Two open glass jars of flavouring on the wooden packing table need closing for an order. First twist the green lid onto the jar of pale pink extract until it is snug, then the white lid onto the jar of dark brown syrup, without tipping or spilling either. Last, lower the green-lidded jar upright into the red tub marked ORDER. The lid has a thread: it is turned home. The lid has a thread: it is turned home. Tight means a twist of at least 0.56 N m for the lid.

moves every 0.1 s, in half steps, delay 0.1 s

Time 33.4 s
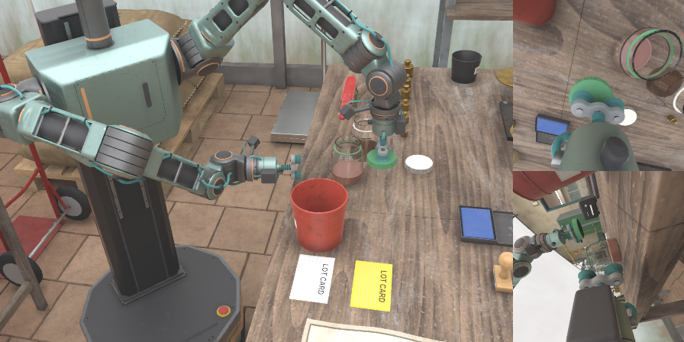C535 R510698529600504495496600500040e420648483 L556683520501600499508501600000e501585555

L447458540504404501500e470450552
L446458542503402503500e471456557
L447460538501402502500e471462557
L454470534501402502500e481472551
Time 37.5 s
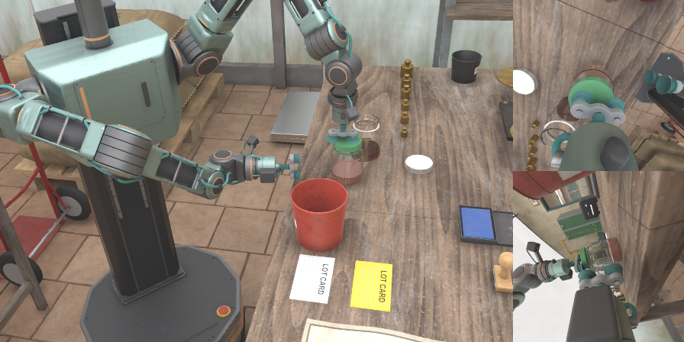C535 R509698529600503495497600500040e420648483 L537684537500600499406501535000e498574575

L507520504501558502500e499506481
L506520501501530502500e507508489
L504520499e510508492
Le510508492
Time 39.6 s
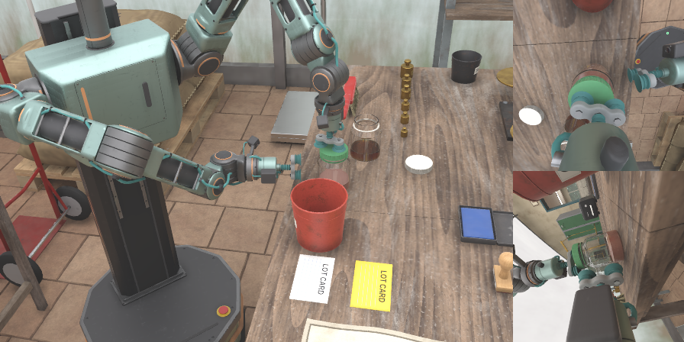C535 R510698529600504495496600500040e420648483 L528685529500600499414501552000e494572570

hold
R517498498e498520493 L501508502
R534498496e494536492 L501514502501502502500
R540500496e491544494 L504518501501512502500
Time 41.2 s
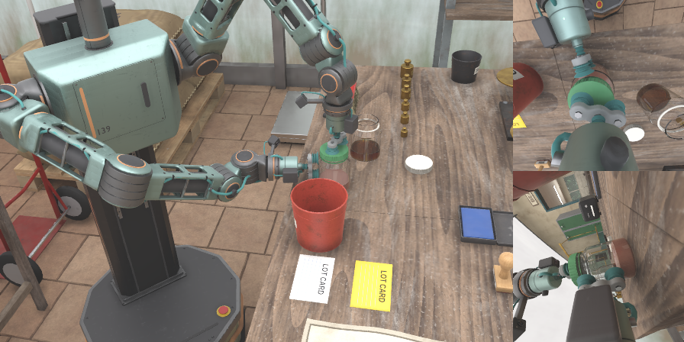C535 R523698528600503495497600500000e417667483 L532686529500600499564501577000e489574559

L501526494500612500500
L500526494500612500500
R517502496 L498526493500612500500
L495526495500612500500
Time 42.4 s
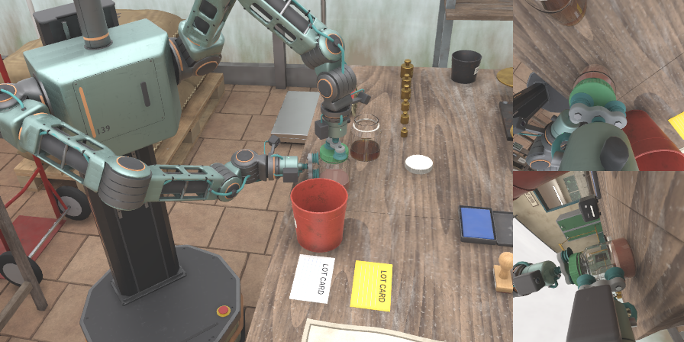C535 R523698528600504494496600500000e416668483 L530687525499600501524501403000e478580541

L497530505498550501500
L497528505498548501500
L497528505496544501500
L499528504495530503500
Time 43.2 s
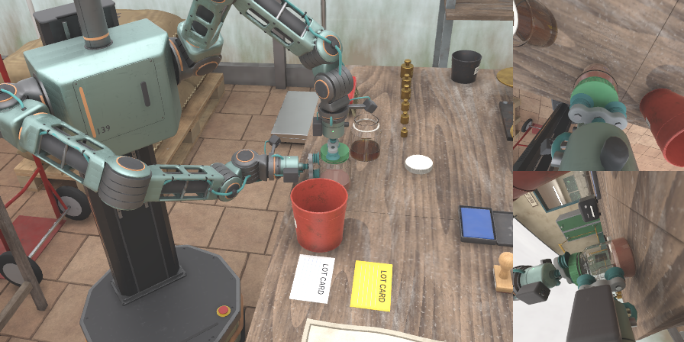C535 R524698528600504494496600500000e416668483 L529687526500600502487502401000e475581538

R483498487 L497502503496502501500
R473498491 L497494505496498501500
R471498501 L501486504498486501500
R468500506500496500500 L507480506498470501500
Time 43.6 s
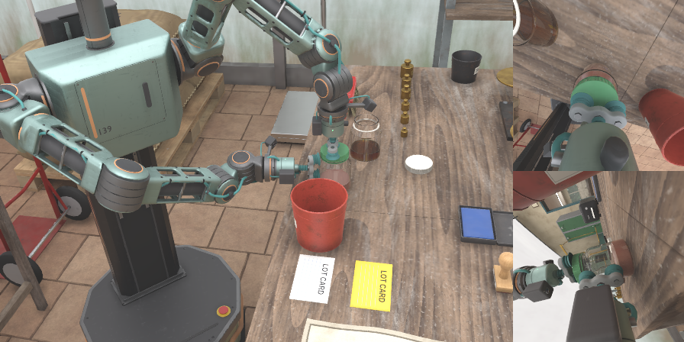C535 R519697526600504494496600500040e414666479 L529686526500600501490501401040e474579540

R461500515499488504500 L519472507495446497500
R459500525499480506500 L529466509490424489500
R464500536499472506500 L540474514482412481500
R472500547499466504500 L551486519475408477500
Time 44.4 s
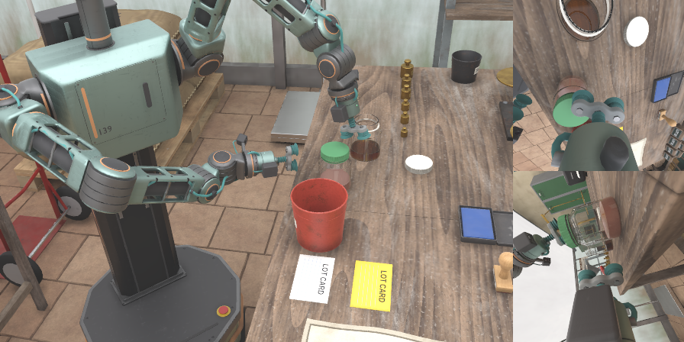C535 R507697542595508530492600498040e411660472 L547678532530594483583466456040e479572554

R500500525501476494500 L561504521450414494500
R507500514501486494500 L565512522453416507500
L570524524463416524500
R502502500500498500500 L574534525472416538500
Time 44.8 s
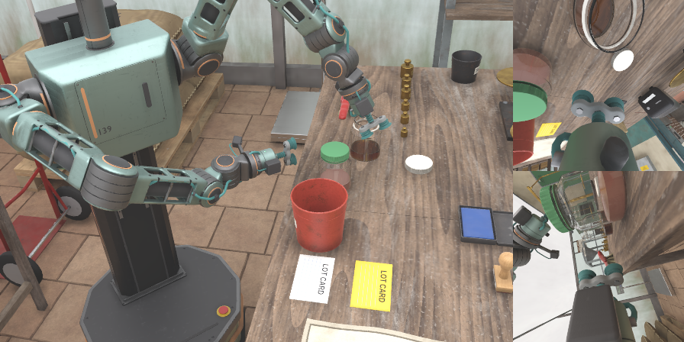C535 R507697546590504544497600498040e411660474 L558679536544586475589460520040e487573559

L576538525479414544500
R500500500 L574540525485412546500
L568542523491408545500
L557542520496408542500
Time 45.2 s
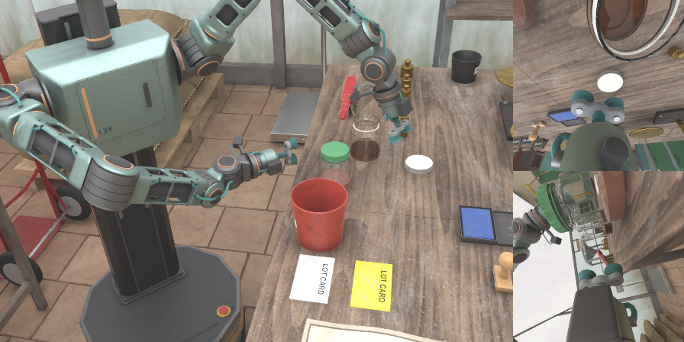C535 R507697546589504545497600498040e412660474 L577688542526596487557496582040e510586568

L540542514502410535500
L525540508505416530500
L511528505507436522500
L505516503505460514500
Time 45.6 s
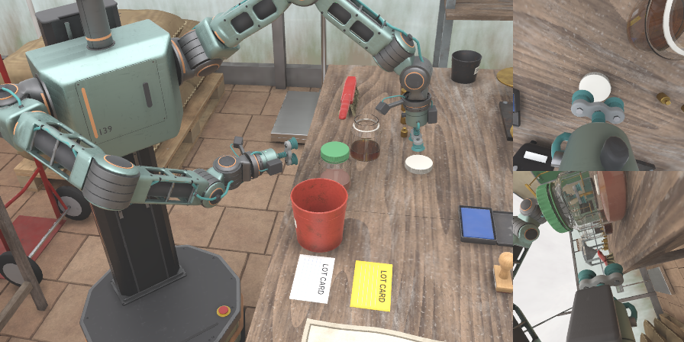C535 R507697546589504545496600498040e412660474 L585696545506600497501503600040e520597570

L502508500502480507500
hold
hold
hold
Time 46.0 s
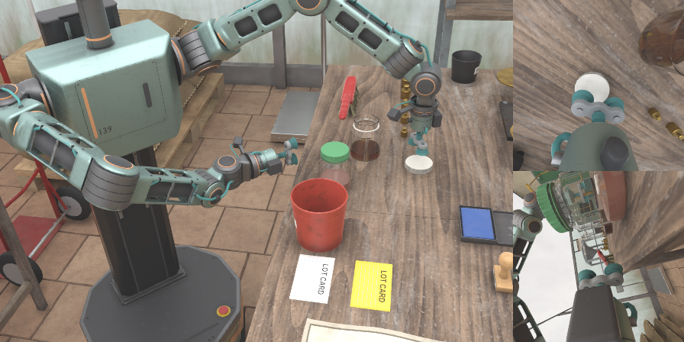C535 R507697546589504545497600498040e412660474 L586699545500600500482500598040e523602570

hold
L500516500500500500460
L502534500
L504540499
L502536500
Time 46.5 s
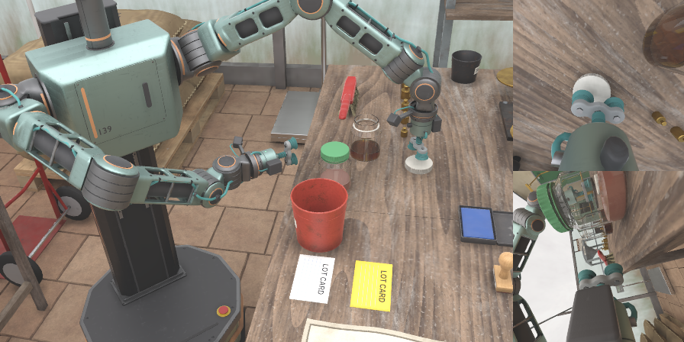C535 R507697546589504545497600498040e412660474 L586705545499600500482500598000e524606569

L498526501
L498518501
L498512500
L500512500
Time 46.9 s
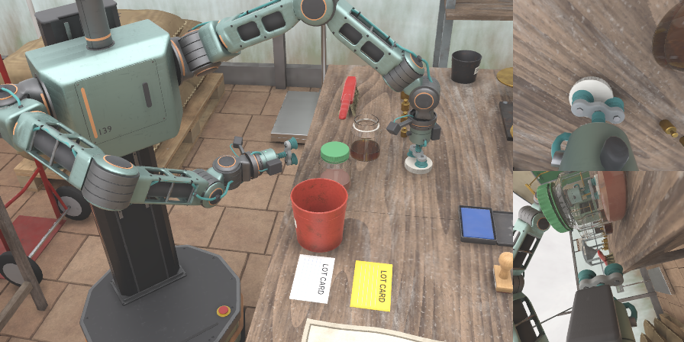C535 R507697546589504545497600498040e412660474 L586708545500600499482501598000e526608569

hold
hold
L498496500502486500500
L496478501502466500500
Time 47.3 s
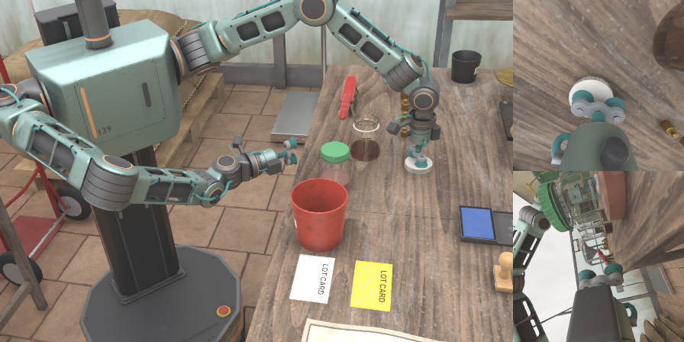C535 R507697546589504545497600498040e412660474 L586709545500600499480501598000e526608569

L491446504502442500500
L482418508502420500500
L462406513503406503500
L446406519503400503500
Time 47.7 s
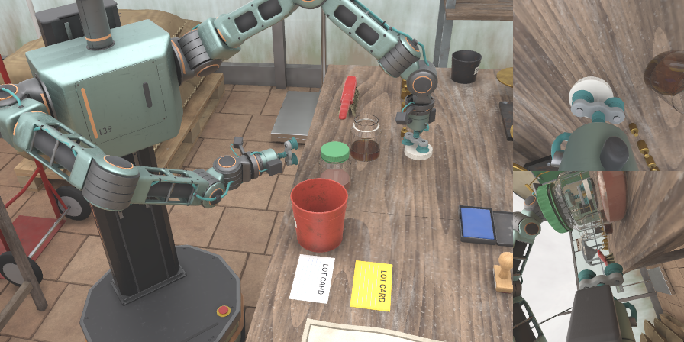C535 R507697546589504545497600498040e412660474 L583696547501600498436502577000e523600575

L432412526503398503500
L420420532503398505500
L408436537501398504500
L406460537501400504500
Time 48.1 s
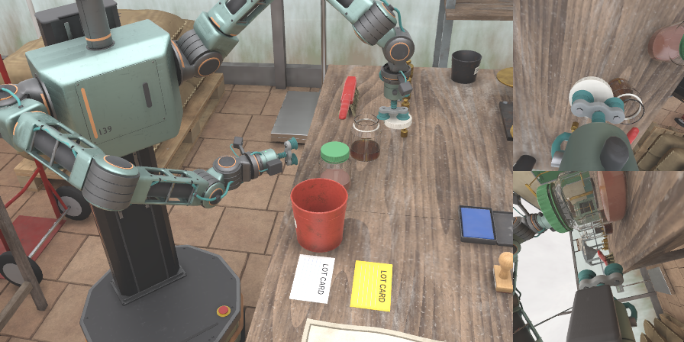C535 R507697546589504545497600498040e412660474 L567677552502600499401502511000e514585590

L422486530500404506500
L445506521500412506500
L468516511501430504500
L487514503501454504500
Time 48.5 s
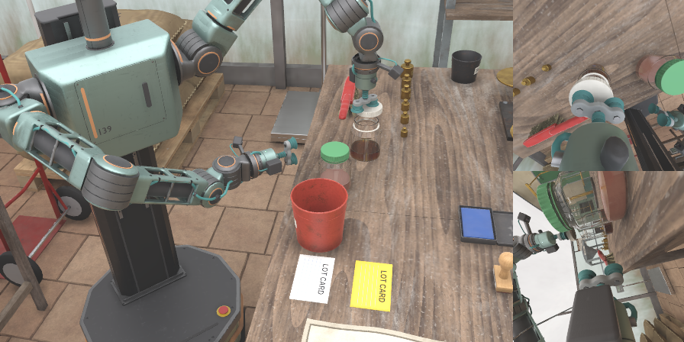C535 R507697546589504545497600498040e412660474 L552675559501600500419501441000e510582608

L496510501499478504500
hold
L500502500497500503500
hold
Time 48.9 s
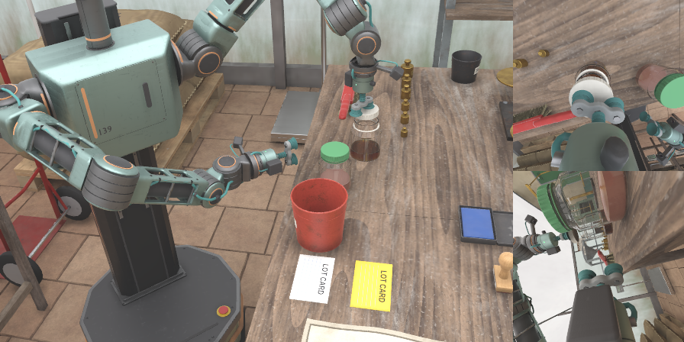C535 R507697546589504545497600498040e412660474 L551676559500600501426500433000e511583608

hold
hold
L504510499
L506520500
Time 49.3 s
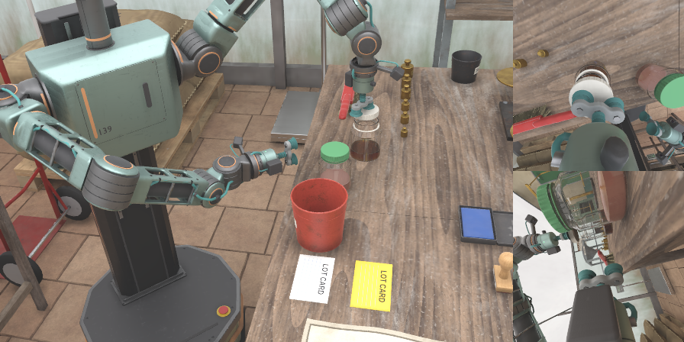C535 R507697546589504545497600498040e412660474 L552677559500600500425500433000e511583608

L506520500
L502516500
L500514500
L498514500
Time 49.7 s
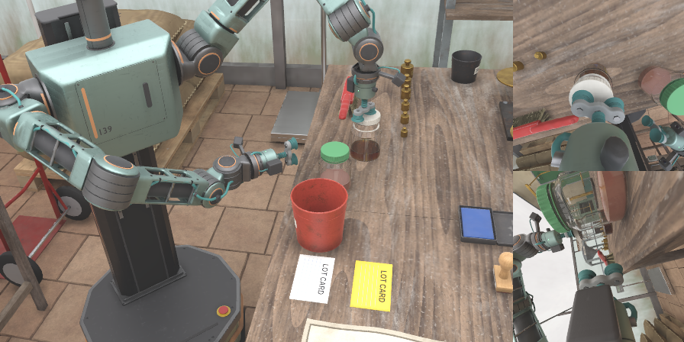C535 R507697546589504545497600498040e412660474 L553681559500600500425500433000e514585607

L500514500
L500514500
L500510500
L500508500
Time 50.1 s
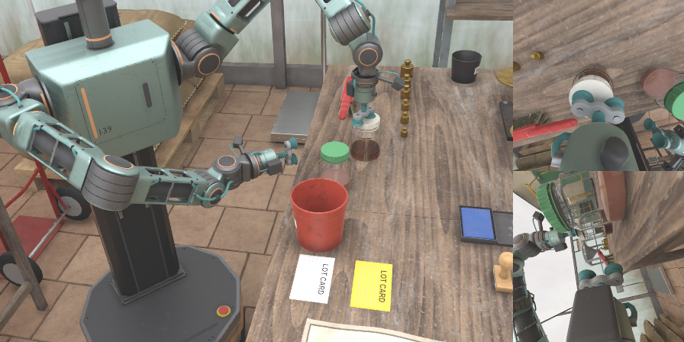C535 R507697546589504545497600498040e412660474 L553683559500600500425501433000e515586607

hold
hold
L502510500
L502512499
L504516501497506503500
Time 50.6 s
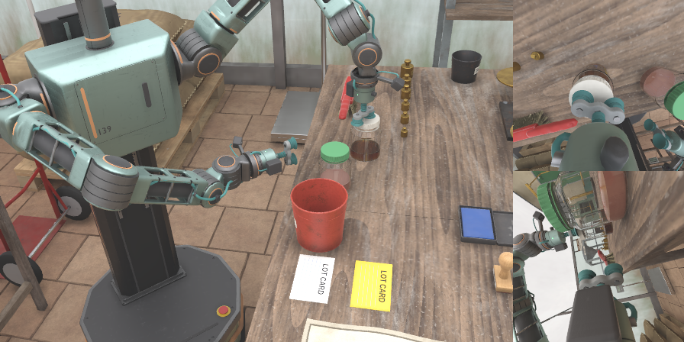C535 R507697546589504545497600498040e412660474 L553684559501600500425501433000e515586607

L504520501497514503500
L504522501497526503500
L501522502497540503500
L502522507499568504500
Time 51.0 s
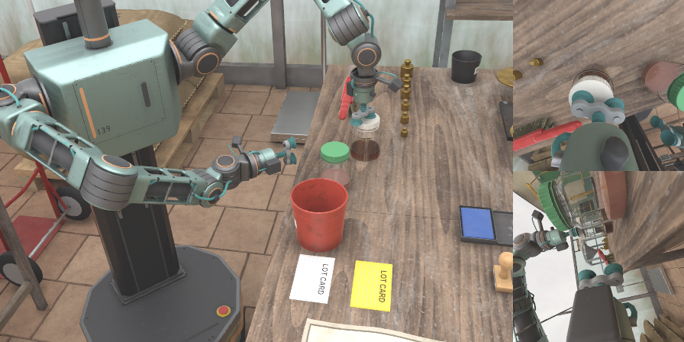C535 R506697547589504545497600498040e412660474 L552684559501600500414501448000e514586607

L502522509499594504500
L504522509499606504500
L504522509499604504500
L504522507499582504500
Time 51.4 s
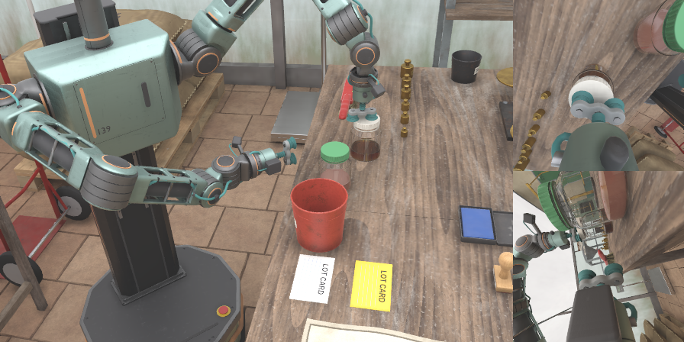C535 R506697546589504545497600498040e412660474 L552684561501600499402501519000e511582604

L505522505499556504500
L503522503499530504500
hold
L502520500501504504500
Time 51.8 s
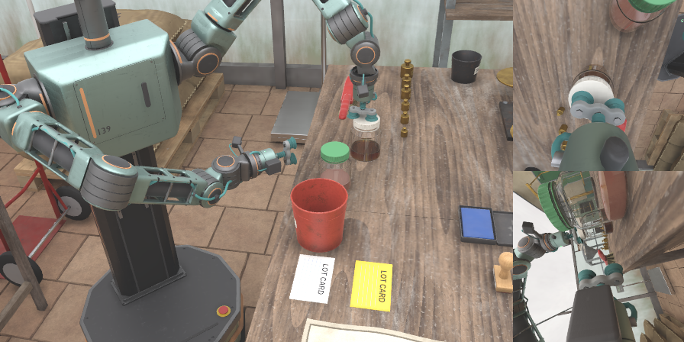C535 R506697546589504545497600498040e412660474 L553684562501600499410501543000e510581603

hold
hold
L500512500
L498504500
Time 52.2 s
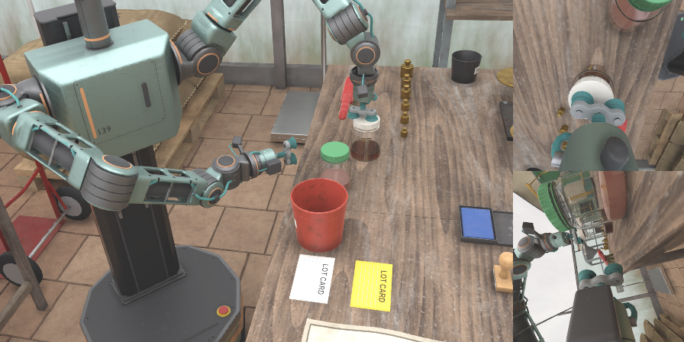C535 R507697546589504545497600498040e412660474 L553685562500600499410501544000e510581603

L488488497501498502500
L476470496501496502500
L452460492501492502500
L429466488501490502500e457462500
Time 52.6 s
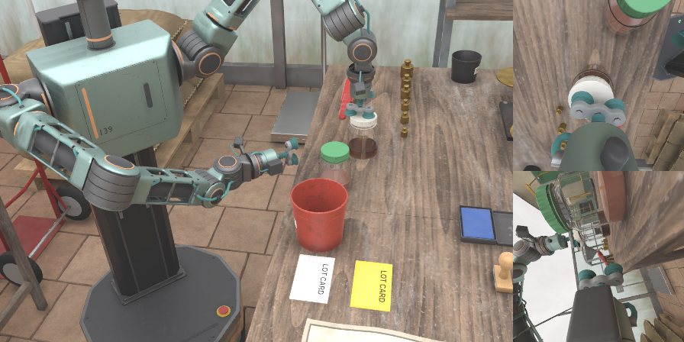C535 R507697546589504545497600498040e412660474 L547680561500600499409501541000e506577605

L411482484501490502500e440448469
L405496483501488504500e432448450
L416510483501490504500e454470462
L433522489e486492480
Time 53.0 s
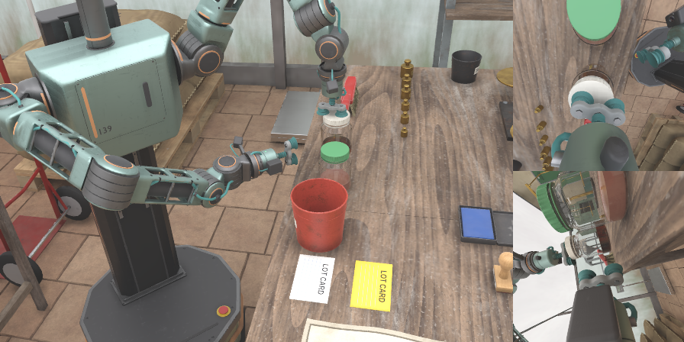C535 R507697546589504545497600498040e412660474 L530678558501600499406501534000e495569599

L460528494e507504487
L482526498e516508487
L494520499e515508491
L498510500e510506494
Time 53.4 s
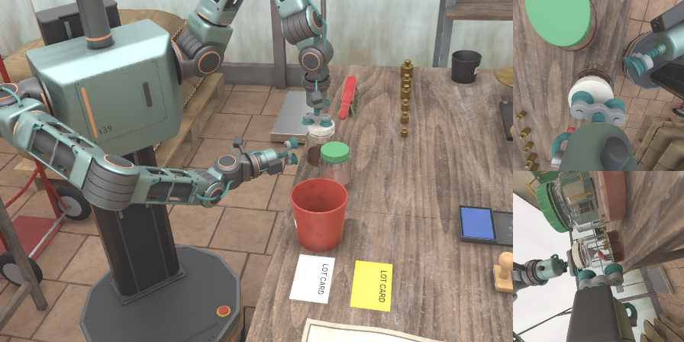C535 R507697546589504545497600498040e412660474 L522684556500600499406500533000e495569595

Le505504497
hold
hold
R517500508 L500508500
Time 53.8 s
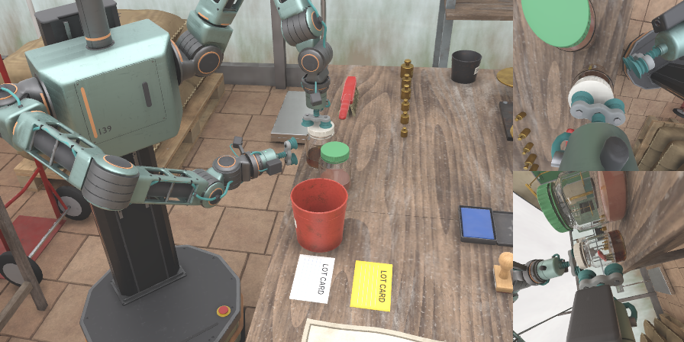C535 R507697546589504545497600498040e412660474 L522684556500600499406500533000e495569595

R530498514 L502512500
R537500515e511522521 L504518501501510504500
R535502515e506532518 L505522503501524504500
R530504512e508524518 L507524504501544504500
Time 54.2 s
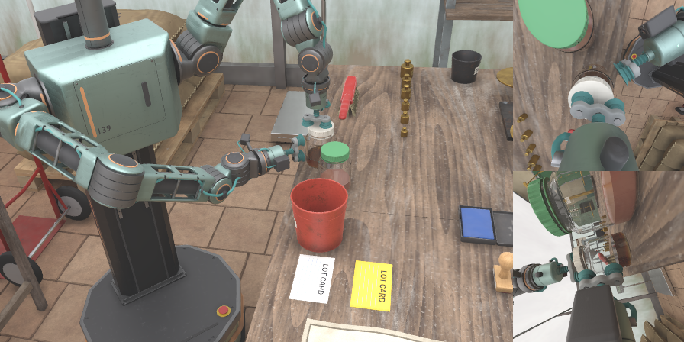C535 R513697550589504545497600498040e414664478 L522685557501600499409501541000e496569595

R527504509 L507524506501562502500
R523502508 L509524506501582502500
R519502507e504514509 L511524507501602502500e512510486
R516502504e499520506 L511524505501610502500e512510484
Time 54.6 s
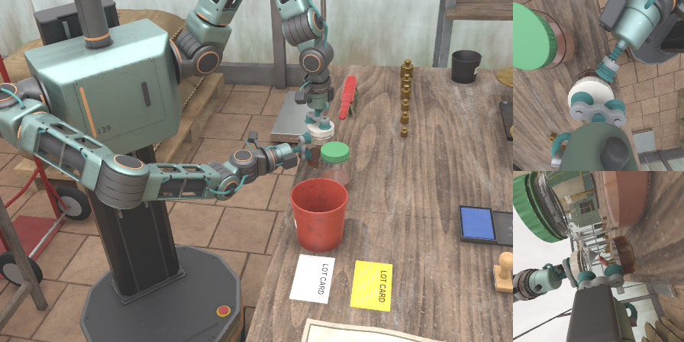C535 R517697552589504545497600498040e416666481 L524685558500600499447501585000e495569594

R516502504502500500460e500518508 L512524503501612502500e512510478
R516502504e504508509 L511524499501612502500e511508474
R515502506500500500500e506504510 L511524497500612502500e511508472
R515502506 L510524494500614500500e510508469
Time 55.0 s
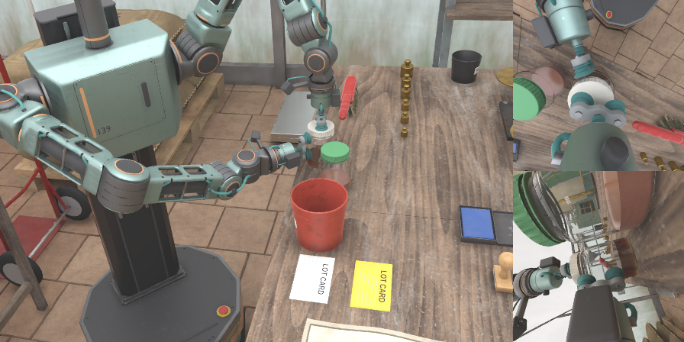C535 R519697552589503545497600499000e415669482 L526685558500600499517501599000e495569592

L508524494502614500500e508508467
R515502506 L506524491502612500500e505508464
L504524491500612498500e503506462
R517502506 L503524488500612498500e503506464
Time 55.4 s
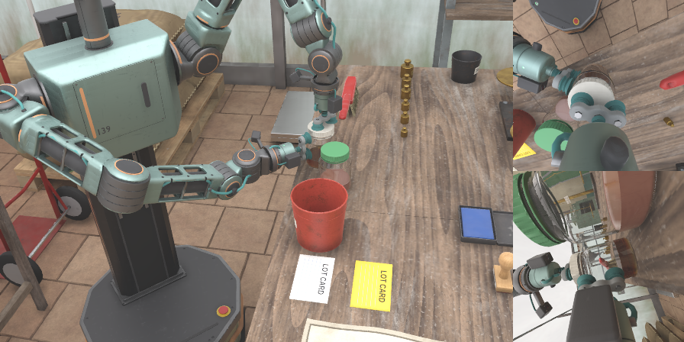C535 R519697552589504545497600498000e415669482 L528686556499600499589502545000e494569587

L501524488500612498500e503506464
R517502504 L499524489499614498500e500506465
R518502502 L496524491499610498500e498504467
L494524492499604498500e499504471
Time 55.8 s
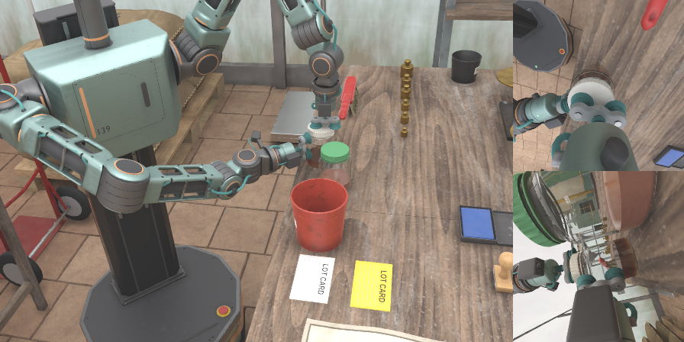C535 R519697552589504545497600498000e416669482 L527686554498600500594502465000e493569581

R518502500 L493524494496598499500e498504477
R519502497 L490524498496586499500e499506481
R520504495 L487526501496576499500e501506486
R520504493 L487526503496564499500e503506486
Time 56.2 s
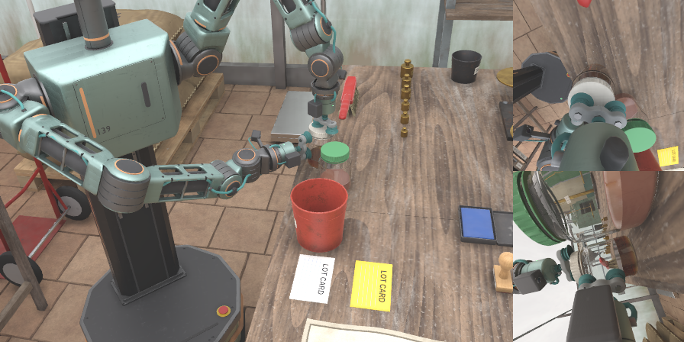C535 R519697552589503545497600498000e416669482 L527686552499600501561501421000e491568578

R522504493 L490528506496556499500e505506489
L492528506496552499500e508506494
R519504497 L492526506496548501500e508506494
L493526504496546501500e508506494
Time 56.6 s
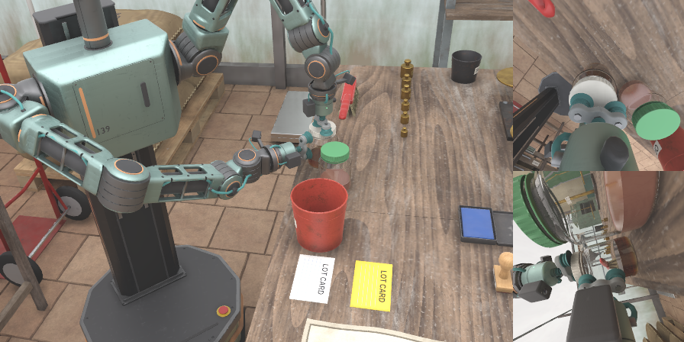C535 R519697552589503545497600499000e416669483 L525687552499600501528501404000e490568575

L493526504496542501500e507506496
L495526505496528501500e511508499
Le514508501
hold
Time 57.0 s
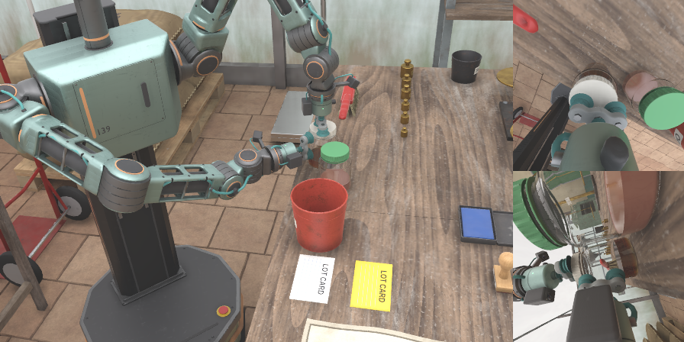C535 R520697552589503545497600498000e416669483 L525687552500600501507501400000e489568574

hold
R505502495500500500540 L497520505
R498502491 L495514505496502501500
R488500489 L495510505496498501500
R480500489 L495506505498496501500
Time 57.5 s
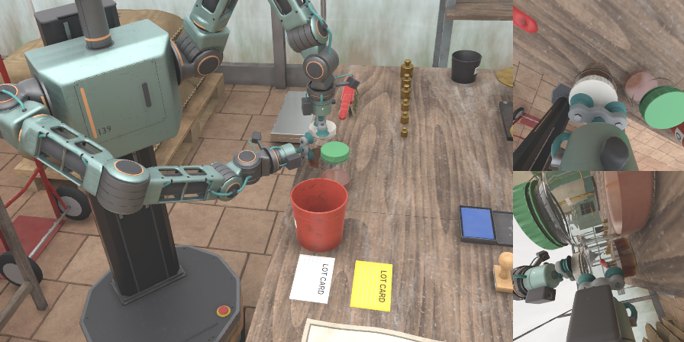C535 R519697550589503545497600498040e415669481 L525687552499600501507501400000e488568574

R478500488 L499500504
R478498488 L508492500
R469494484499500504500 L522478501
R458488479496498509500 L534466504e496492526
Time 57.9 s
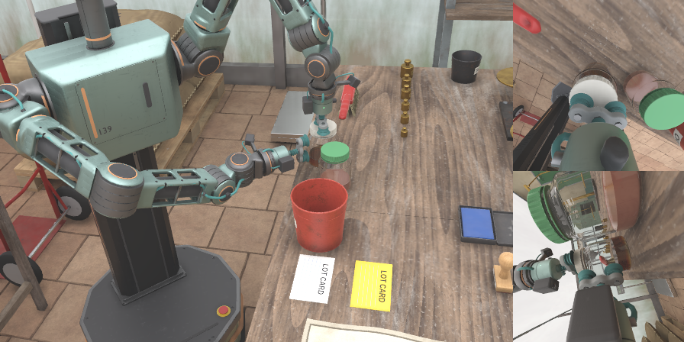C535 R514697548589504545497600498040e412667477 L526686553498600501508502400000e488567575

R450472477488498522500 L551468511e507498520
R450456477484500533500 L571478513e516508496
R451448480479500542500 L587492515e532518487
R453442480476498548500 L591504516e546528499
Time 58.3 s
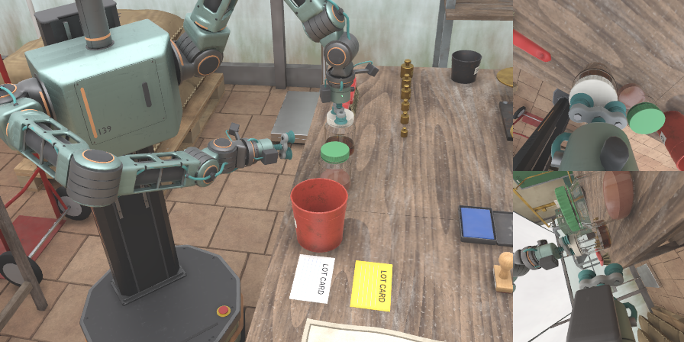C535 R502688542585529543474596487040e406644466 L541680555498600502508502400000e491569575

R456440479474498547500 L577516515e548530506
R457444481477500544500 L557524512e542528504
R467456486483500535500 L532524506e533520502
R478474488488500524500 L514522501e520514503
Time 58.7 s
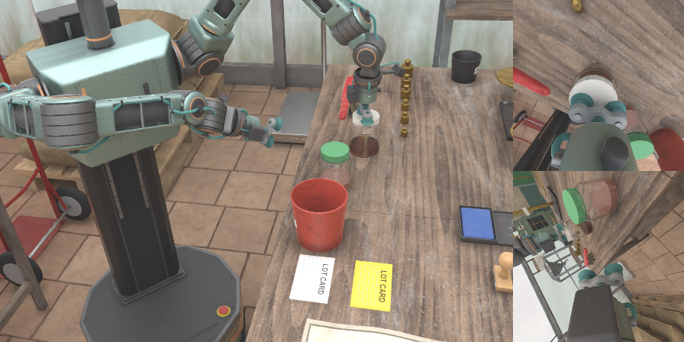C535 R494677538573557537449582474040e403620468 L554684558498600501508502400000e499575574

R489488493 L504518499e511508505
L500510500e507502506
R500500500500500502500 L498508500e505500505
Le502500507
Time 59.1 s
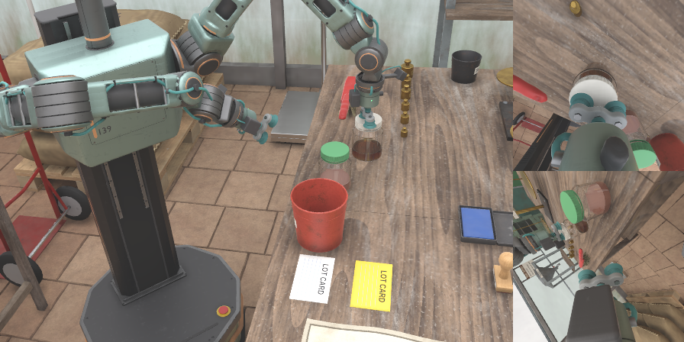C535 R492674537569564535443577471040e402612470 L555687558499600501508501400000e502577573

hold
hold
hold
hold
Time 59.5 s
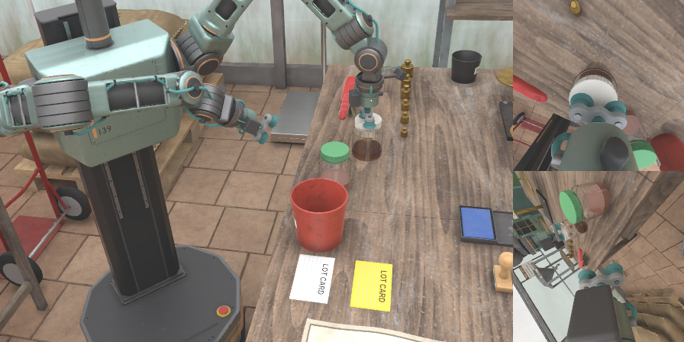C535 R492675537568564535443577471040e402612471 L555687558499600501508501400000e502577574

R504500501
hold
R504502499
hold
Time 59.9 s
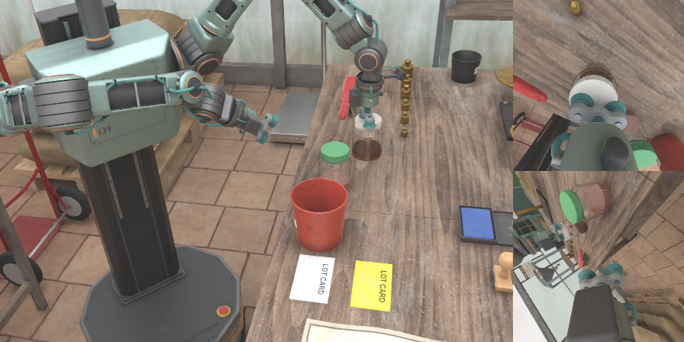C535 R492674537568564535443577471040e402612471 L555687558499600501508501400000e502577574

hold
hold
L500506498497500497530
L500504498
